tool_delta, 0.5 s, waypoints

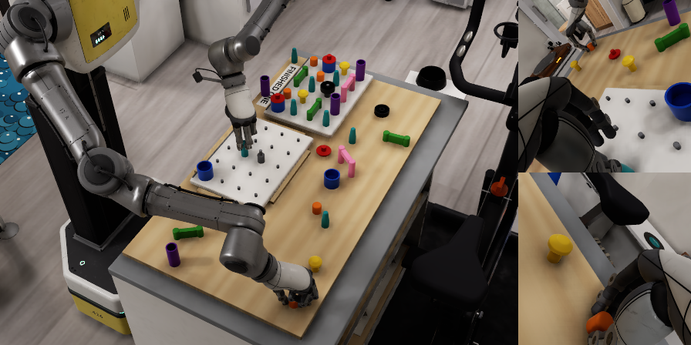R 21 1334 868, 1 100 0, 100 -1 0, 17, tips 15 30 134, 25 63 135, 7 64 135, -11 47 60. L -107 1267 1324, 3 100 -4, -33 4 94, 24, tips 15 -29 134, 25 -69 135, 6 -70 134, -11 -45 63. Base. Camera 2190, -3 72 69, 100 5 0

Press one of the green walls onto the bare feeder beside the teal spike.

R499500501500500500485t498510497i499495498m499495498r500500500 L584420494498501511510t499503501i501494501m501494501r500502508 B500500500
